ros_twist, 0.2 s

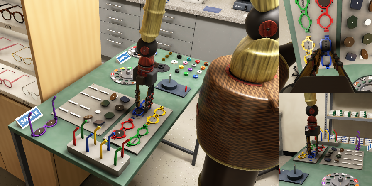R 429 -64 37, 2 0 -100, 91 -42 2, 36. Base. Camera 378 920 754, 6 -83 -55, -100 -9 3

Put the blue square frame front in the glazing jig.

twist: {linear: {x: 0.002, y: 0.001, z: -0.021}, angular: {x: 0.00, y: 0.00, z: 0.00}}
gripper: {position: 0.032}
cmd_vel: {linear: {x: 0.000, y: 0.000}, angular: {z: 0.00}}
